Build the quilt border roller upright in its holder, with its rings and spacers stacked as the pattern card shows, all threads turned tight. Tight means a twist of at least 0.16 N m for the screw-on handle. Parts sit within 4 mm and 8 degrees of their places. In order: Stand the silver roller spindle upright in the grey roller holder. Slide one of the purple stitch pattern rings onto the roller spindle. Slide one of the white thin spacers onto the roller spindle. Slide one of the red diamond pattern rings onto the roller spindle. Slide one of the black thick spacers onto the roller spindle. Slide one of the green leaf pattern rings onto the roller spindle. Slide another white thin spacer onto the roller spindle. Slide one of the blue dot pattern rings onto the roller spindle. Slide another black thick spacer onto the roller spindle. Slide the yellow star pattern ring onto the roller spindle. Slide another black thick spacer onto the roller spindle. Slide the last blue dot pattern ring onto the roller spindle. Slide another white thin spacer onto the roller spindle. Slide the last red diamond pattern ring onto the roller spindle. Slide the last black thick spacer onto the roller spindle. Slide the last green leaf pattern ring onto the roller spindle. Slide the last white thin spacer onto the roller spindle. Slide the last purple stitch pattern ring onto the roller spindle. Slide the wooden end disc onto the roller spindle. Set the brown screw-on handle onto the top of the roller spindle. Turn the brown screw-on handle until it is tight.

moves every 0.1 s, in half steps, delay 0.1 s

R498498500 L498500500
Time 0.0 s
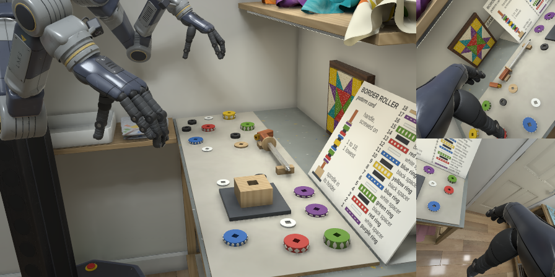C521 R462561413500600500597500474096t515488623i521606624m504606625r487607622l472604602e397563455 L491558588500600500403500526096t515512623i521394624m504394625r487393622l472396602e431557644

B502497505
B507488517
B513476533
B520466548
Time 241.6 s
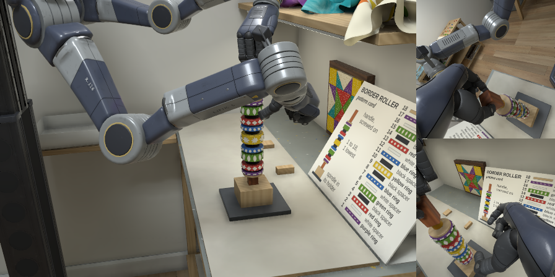C521 R533570459467570563589500546038t515510614i515583615m506543574r490540566l478539559e459568428 L520549481500600500547500588011t515472624i516437625m506455563r490457556l478458550e471522535

L496498504498494500500t500498500i500502500
L494498502500480500500t500501500i500499500
L494498502500462500500t500503500i500498500
L496500502500442500500t501503500i501497500
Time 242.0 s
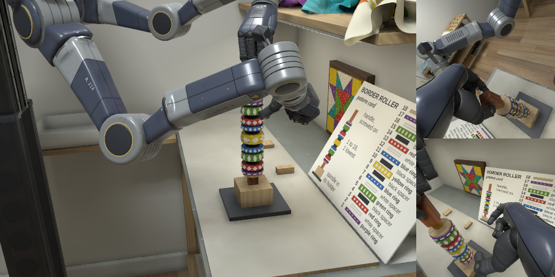C521 R533570459467570563589500546038t515510614i515583615m506543574r490540566l478539559e459568428 L520549481500600500537500593013t515474625i516435626m506455563r490457556l478458550e471526535

L496500502500426500500t500506500i500494500m500500502r500501501l500501501
L496500502500416500500t500506500i499492500m500501506r500501502l501503503
L496498502500408500500m500502507r500502506l500501504e465566490
L498498502500402500500m500501507r500501504l501501503
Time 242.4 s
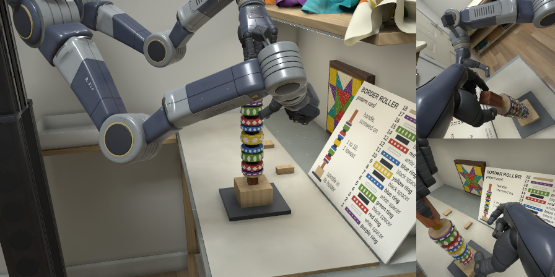C521 R533570459467570563589500546038t515510614i515583615m506543574r490540566l478539559e459568428 L520550481500600500472500596023t515480624i515426626m506457568r490458558l478461553e464547535

L498498500500402500500m500500505r500501507l501500506
L496498500502402500500r500501505
L498498502502402500500m500499502r500501503
L498498502502402500500r500500502
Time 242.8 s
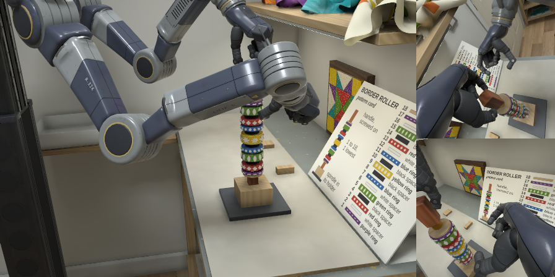C521 R533570459467570563589500546038t515510614i515583615m506543574r490540566l478539559e459568428 L520549481500600500414500552025t515481624i515425626m506457573r490460565l479461559e458553531

L498498502502402500500r500500501l500500501
L498498502502400500500
L498498502502400500500
L496498502502402500500
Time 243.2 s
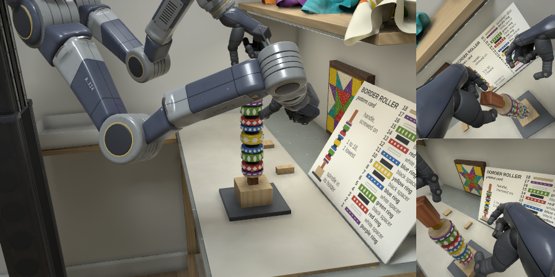C521 R533570459467570563589500546038t515510614i515583615m506543574r490540566l478539559e459568428 L520550481499600499402499480025t515481624i515425626m506456574r490460566l479461560e455548523

L496498502502402500500
L496498502502414498500
L496498502500432498500
L498498502500444500500
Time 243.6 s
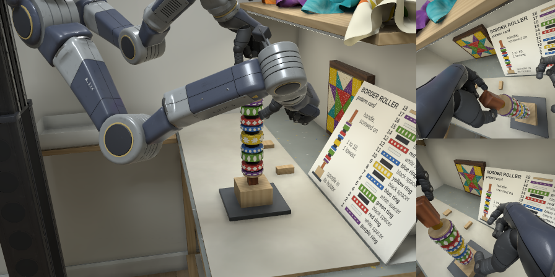C521 R533570459467570563589500546038t515510614i515583615m506543574r490540566l478539559e459568428 L520550481500600500433500426025t515481624i515425626m506456574r490460566l479461560e454533514

L498498502500450500500
L496498504500466500500
L494498504
hold
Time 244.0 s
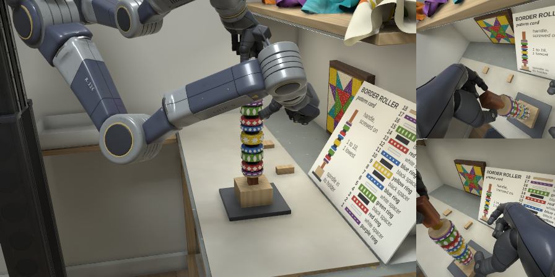C521 R533570459467570563589500546038t515510614i515583615m506543574r490540566l478539559e459568428 L520549481500600500454500411025t515481624i515425626m506456574r490460566l479461560e455520511

hold
Lt500497500i500503500
Lt500495500i500506500
Lt500495500i500506500
Lt500495500i500506500
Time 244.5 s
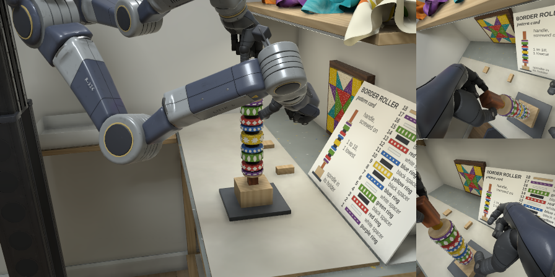C521 R533570459467570563589500546038t515510614i515583615m506543574r490540566l478539559e459568428 L520549481500600500453500412020t515477624i515429626m506456574r490460566l479461560e455520511

Lt500496500i500506500
Lt500496500i500506500
Lt500495500i500506500
Lt500497499i500505499
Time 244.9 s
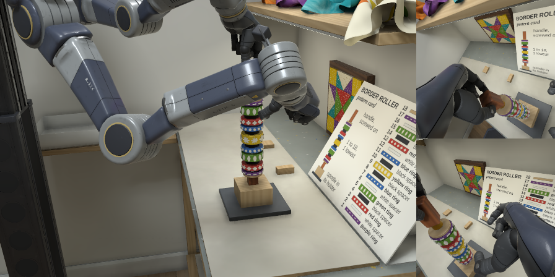C521 R533570459467570563589500546038t515510614i515583615m506543574r490540566l478539559e459568428 L520549481500600500453500412012t515474625i515436626m506456574r490460566l479461560e455520511

Lt501489497i502512496m500500498r500500498l500500498
Lt502481494i503519493m500500497r500500497l501500497
Lt502478493i503521492m500500497r500500497
L496498502500516498500t502477493i504521492m500500497r500500497l501499497
L496498504498538498500i504521492m500500497r500500497
L496498504498550500500m500500497r500500497l500500498
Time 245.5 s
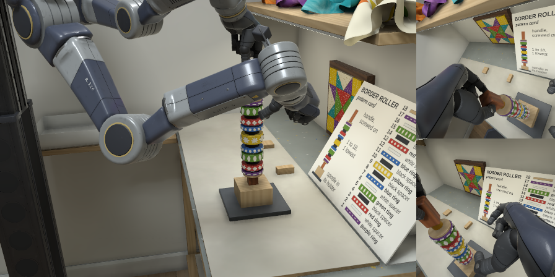C521 R533570459467570563589500546038t515510614i515583615m506543574r490540566l478539559e459568428 L520549481500600500446500416011t515472624i516437626m507456570r490460562l479460556e454528513

L496498504500552500500m500500497r500500497l500500498
L496500502500566500500
L498500502500588500500m500500497r500499497l500499498
L498500502500600500500
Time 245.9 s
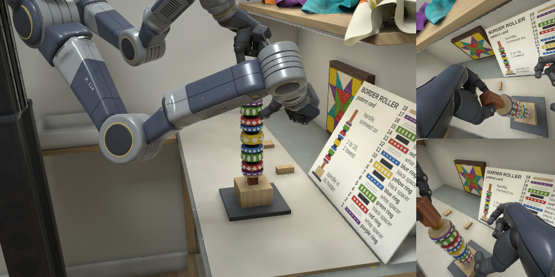C521 R533570459467570563589500546038t515510614i515583615m506543574r490540566l478539559e459568428 L520549481500600500418500442011t515472624i517437626m507456567r490460559l479460554e454540517

L496500502500604500500m500500497l500499498
L496500502500604500500
L498500502500604500500m500499498r500499499l500499499
L498500502500606500500
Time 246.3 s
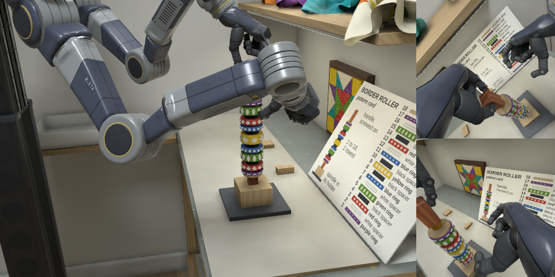C521 R533570459467570563589500546038t515510614i515583615m506543574r490540566l478539559e459568428 L520549481500600500403500525011t515472624i517437626m507456563r490459557l478459551e456553528

L498500502498606500500
L496500502498604502500r499498499
L496500502500604502500
L498500502500604502500
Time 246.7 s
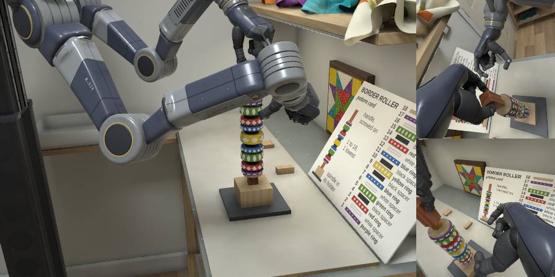C521 R533570459467570563589500546038t515510614i515583615m506543574r490540566l478539559e459568428 L520550481500600500449500586011t515472624i517437626m507455562r490457556l478458551e462549534

L498500502500604502500
L496498502498590502500
L494498502498572502500
L496500504500560500500
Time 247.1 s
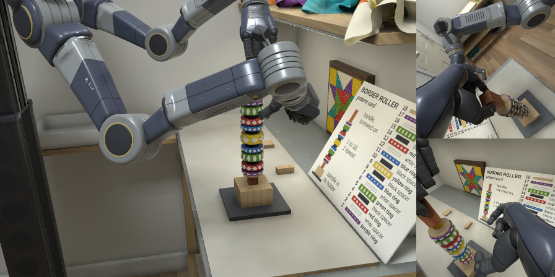C521 R533570459467570563589500546038t515510614i515583615m506543574r490540566l478539559e459568428 L520550481500600500517500599011t515472624i517437626m507455562r489457556l478458551e469534535

L496498504500552500500
L494498504500532500500
L494498502500512500500
hold
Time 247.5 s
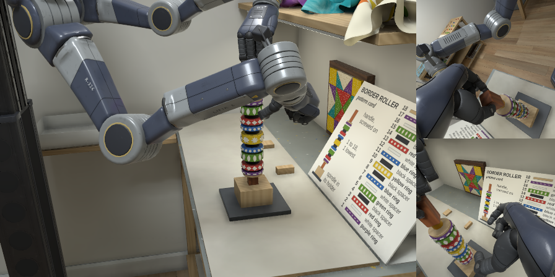C521 R533570459467570563589500546038t515510614i515583615m506543574r490540566l478539559e459568428 L520550481500600500546500589011t515472624i517437626m507455562r489457556l478458551e471522535

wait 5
Lt503478493
hold
hold
L494498502500498500500t502488497i501511497
L494498502500494500500t499500500i500501500
